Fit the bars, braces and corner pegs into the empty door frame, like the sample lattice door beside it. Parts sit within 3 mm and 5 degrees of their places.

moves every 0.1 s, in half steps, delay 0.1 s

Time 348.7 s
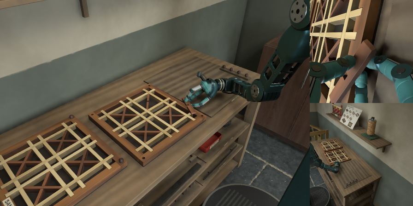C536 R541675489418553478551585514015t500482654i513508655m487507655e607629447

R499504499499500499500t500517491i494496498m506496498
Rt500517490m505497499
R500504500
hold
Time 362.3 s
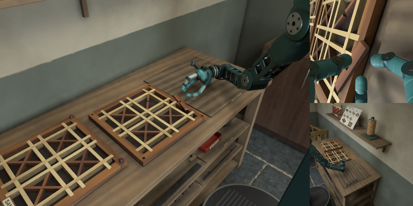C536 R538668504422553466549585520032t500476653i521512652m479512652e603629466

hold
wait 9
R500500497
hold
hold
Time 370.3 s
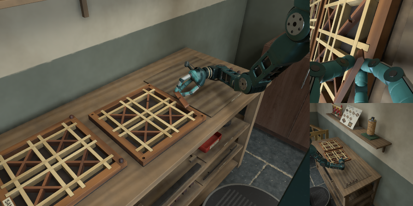C536 R529667500422553467549585520007t500481654i506503655m491505654e600630463

R500490500t500513495m507496497
Rt500514492m508496495
hold
hold
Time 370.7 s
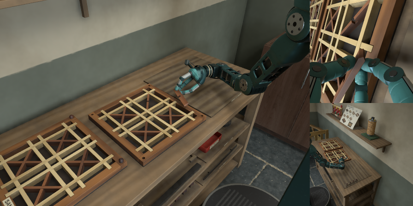C536 R529665500422553467549585520006t500482654i506504655m492505654e601631462

R502500507504498493500
R505498515508496486500
R509498525512492478500
R512500528513490471500
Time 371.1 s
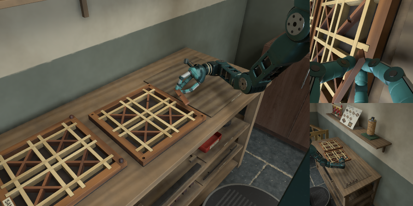C536 R530665502426559468554581524006t500482653i506504655m492505654e600630463

R512500531515490470500
R512502531515490470500
R513502529515490470500
R513500529516490469500
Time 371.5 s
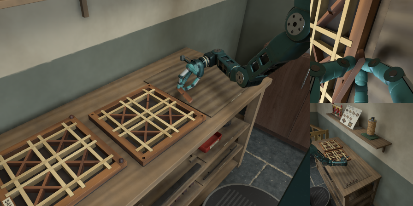C536 R533666509443577470567564536006t500482653i506504655m492505654e598626469

R512500531516490469500
R512500531515490470500
R511502529515490470500
R511502529516490469500
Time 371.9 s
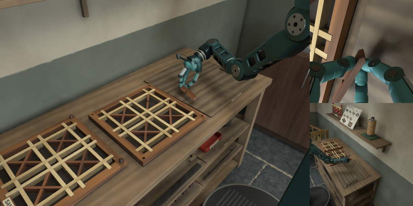C536 R537666515464590476576544548006t500482653i506504655m492505654e594621475

R511500529518490470500
R512500531516490471500
R511502529515490470500
R511502529515490470500
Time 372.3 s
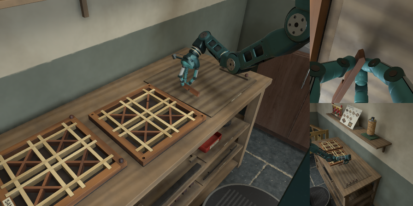C536 R540667522485598485579521557006t500482653i506504655m492505654e588616479

R510502524514492474500
R509500520512494478500
R506500514510494484500
R504500510505496489500
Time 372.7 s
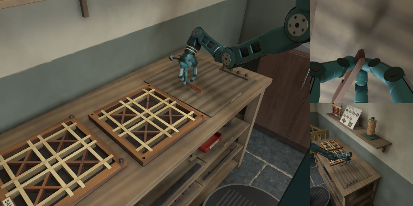C536 R542667527504600494578501563006t500482653i506504655m492505654e583611482

R503500506
R500500503501500499500
hold
hold
R499518499506498497500
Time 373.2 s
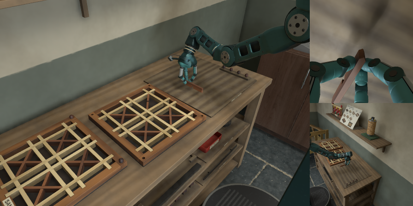C536 R543668528507600496577497564006t500482653i506504655m492505654e582609483

R497534497510496493500
R497534497510496493500
R499520499
R500514500
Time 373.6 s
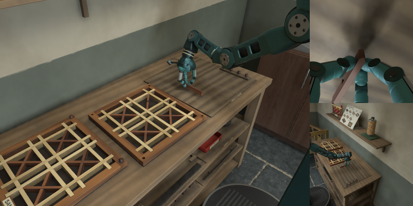C536 R542673528511599501576491565006t500482653i506504655m492505654e581611481

R500510500
R500506500
R500504500
hold
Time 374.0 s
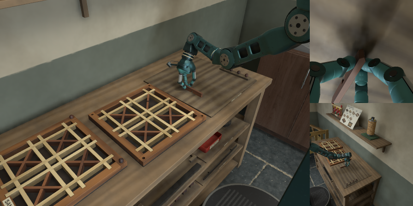C536 R542675528511599502575490565006t500482653i506504655m492505654e581611480

hold
Rt500489500i506504500m494504500
Rt500492497
Rt500492497
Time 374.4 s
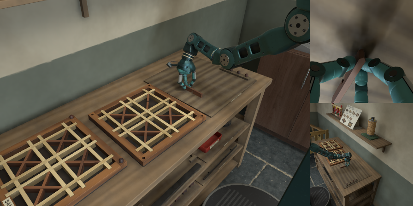C536 R542675528511599502575490565008t500481653i507504655m492505653e581611481

Rt500493499i506504500m493504500
Rt500498502i506504500m496502500
Rt500501502i506503499m497502499
Ri503502498
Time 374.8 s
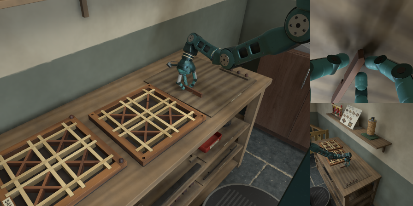C536 R542675528511599502575490565026t500471651i514508655m484509653e581611481

hold
hold
hold
R500496500
R500490500
